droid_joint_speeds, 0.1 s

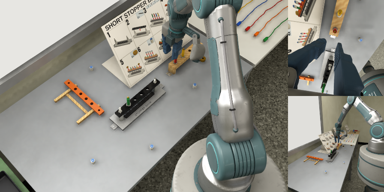R joints 29 43 99 1 39 -125, 533 -272 137, 0 1 -100, -100 -9 0, 27. Torso joints 276. Camera -98 416 1187, 43 -36 -82, -64 -77 0

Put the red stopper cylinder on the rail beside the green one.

[0.08, 0.17, -0.16, 0.00, 0.00, -0.08, 0.70, 0.000]
